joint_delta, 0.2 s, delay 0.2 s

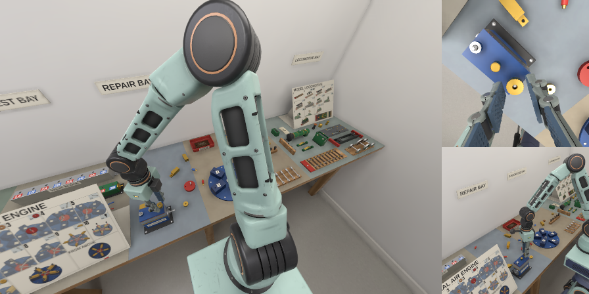R joints 7 28 54 125 -34 43 10, 327 237 140, 0 0 -100, 86 -51 0, 33. Torso joints 426. Base. Camera -5 104 714, 65 -27 -71, -38 -92 0

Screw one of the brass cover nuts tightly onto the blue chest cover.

R581570611499399551092500 B500500500
